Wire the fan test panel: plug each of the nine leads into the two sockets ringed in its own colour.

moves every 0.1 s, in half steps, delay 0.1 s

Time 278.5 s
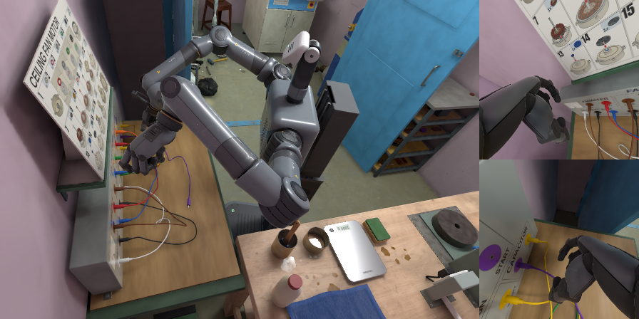C548 R431707468467585459486539591019t517522607i526571609m506544575r487540566e502617525 L460641359497599485566513574018t518478607i526430609m506456575r487460567e544620329

R591444462530468512500
R591452452526468511500
R590460443522468510500
R588468434518468511500e521454454 L500500500
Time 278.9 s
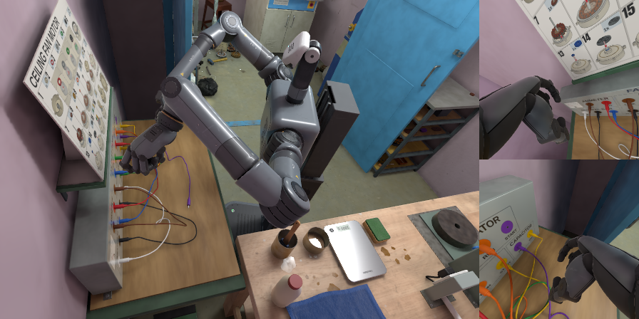C548 R450696460468589469461517590018t517522607i526570609m506544575r487540566e507605520 L460640359497599485566513574018t518478607i526430609m506456575r487460567e544620329

R586476428516468510500
R580486424514466510500
R575498419511466507500
R570510415509466505500
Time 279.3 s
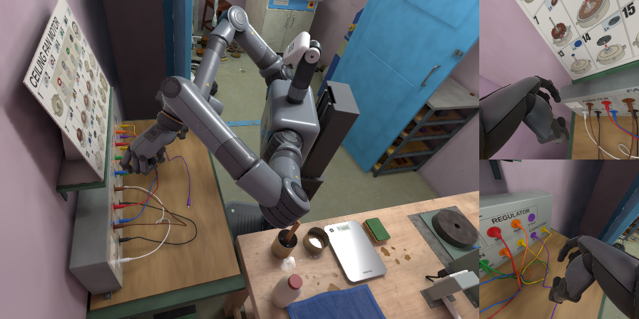C548 R468692444468590471439504579018t517522607i526570609m506544575r487540566e510598507 L460640359496599485566513574018t518478607i526430609m506456575r487460567e544621329

R562522413505466503500
R554532413504464501500
R548544413502464499500
R539556415501464496500e488530437
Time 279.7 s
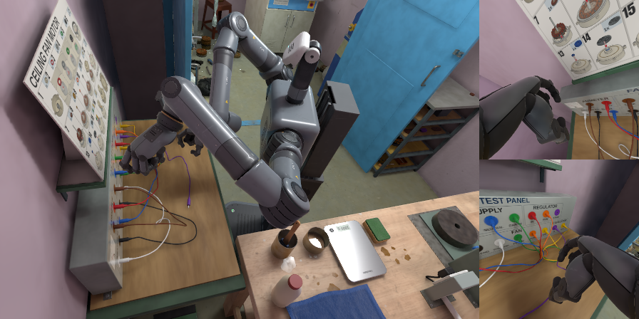C548 R482697425474591468420499561018t517522607i526570609m506544575r487540566e509601491 L460640359496599485566513574018t518478607i526430609m506456575r487460567e544621329

R529566421501462490500e485538446
R522574427500458485500
R513582435501456480500
R505580450502456476500
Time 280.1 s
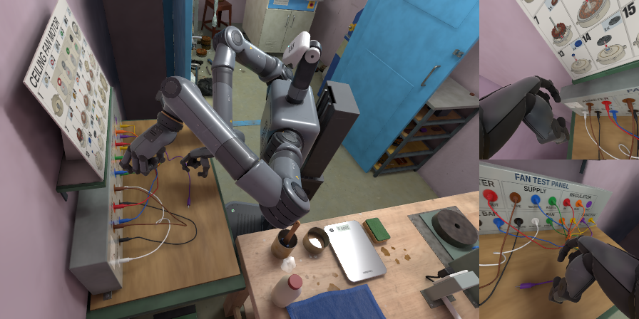C548 R489712408492593464406506535018t517522607i526570609m506544575r487540566e504611482 L460641359496599485566513574018t518478607i526430609m506456575r487460567e544620329

R498560470502464476500
R495538486501474482500
R496516499501486490500
hold
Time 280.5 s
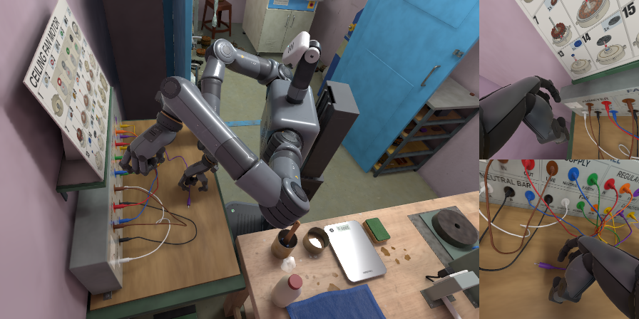C548 R490724402515593466403520512018t517522607i526570609m506544575r487540566e500620484 L460641359496599485566513574018t518478607i526430609m506456575r487460567e544620329

hold
R500500500
R495508497t500502500i500496500
R480526490500494500500t500503500i500495500
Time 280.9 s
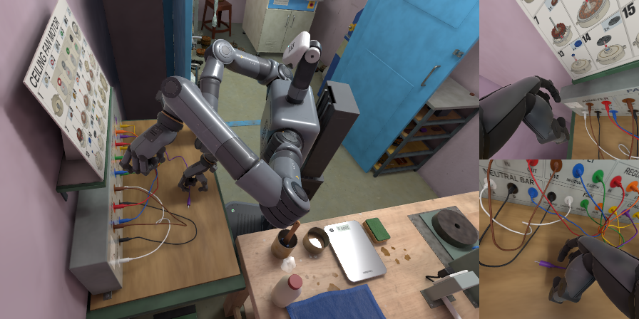C548 R490724402516593466403520511018t517522607i526570609m506544575r487540566e500620484 L460640359496599485566513574018t518478607i526430609m506456575r487460567e544620329

R471540486500490500500t500503500i500495500
R478540490500492500500t500503500i500495500
R488532497500496500500t500503500i500495500
R498524501500498500500t500503500i500495500
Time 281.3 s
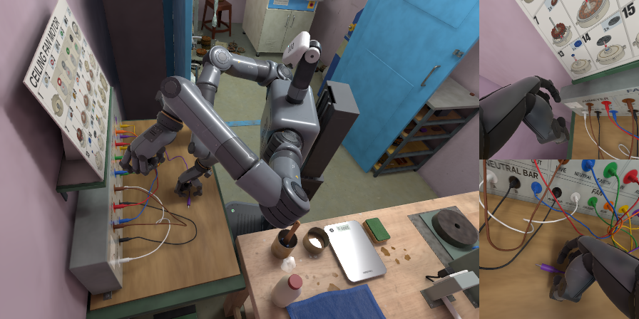C548 R485732400518593467402521506011t517526607i525564609m506544575r487540566e498627483 L460641359496599485566513574018t518478607i526430609m506456575r487460567e544620329

R500514500t500503500i500495500
R500508500t500503500i500495500
R502506501t500503500i500495500
Rt500503500i500495500
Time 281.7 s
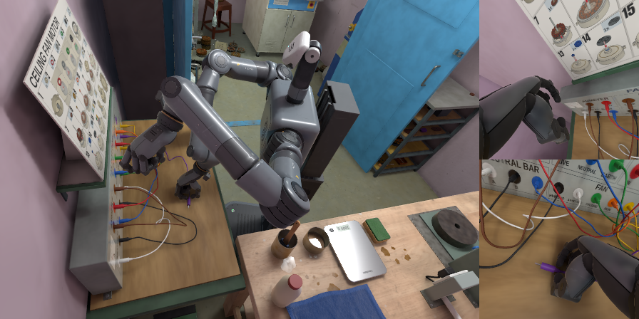C548 R484734400517593467402520506004t518530608i525558609m506544575r487540566e498628482 L460640359496599485566513574018t518478607i526430609m506456575r487460567e544620329

Rt500504500i500496500
Rt500504500i500496501
Rt500504500i500496501
Rt500504500i500496500
